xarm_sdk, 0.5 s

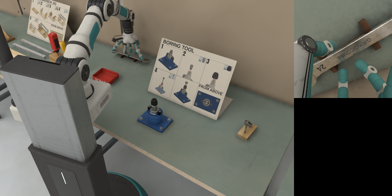R 750 89 861, -1 0 -100, 99 -16 0, 44, tips 0 -30 147, 112 -37 129, 17 24 146, -17 24 147, -110 -36 132. Base. Camera -711 -674 1864, 70 32 -64, 38 -92 -5
arm.set_servo_cartesian([749.6, 88.7, 860.9, -179.7, 0.3, 80.9])
arm.set_gripper_position(237)
arm.move_thumb(0.0, -30.0, 146.6)
arm.move_index(112.4, -36.8, 129.1)
arm.move_middle(17.5, 24.5, 146.4)
arm.move_ring(-17.3, 24.3, 146.7)
arm.move_little(-110.3, -35.7, 131.6)
base.move(0.0, 0.0, 0.0)

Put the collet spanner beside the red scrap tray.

arm.set_servo_cartesian([750.4, 89.0, 845.0, -180.1, -0.1, 80.9])
arm.set_gripper_position(236)
arm.move_thumb(0.0, -29.7, 146.6)
arm.move_index(112.4, -36.8, 129.0)
arm.move_middle(17.3, 24.3, 146.4)
arm.move_ring(-17.8, 24.7, 145.9)
arm.move_little(-113.7, -36.7, 128.1)
base.move(0.1, 0.0, 0.0)
